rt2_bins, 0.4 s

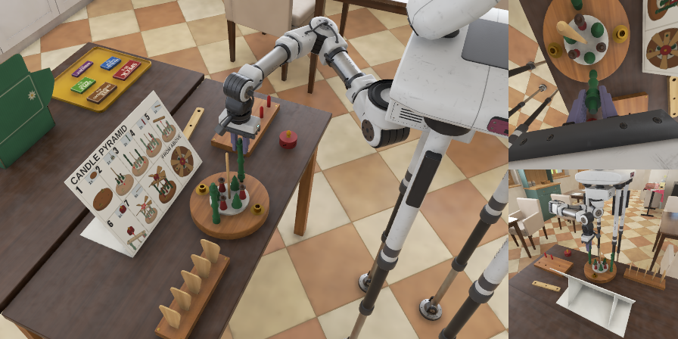R 622 120 186, 0 0 -100, 100 1 0, 23. Base. Camera 185 992 1146, 28 -62 -73, -91 -41 0

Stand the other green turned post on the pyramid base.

0 128 128 117 128 128 128 254 128 128 128
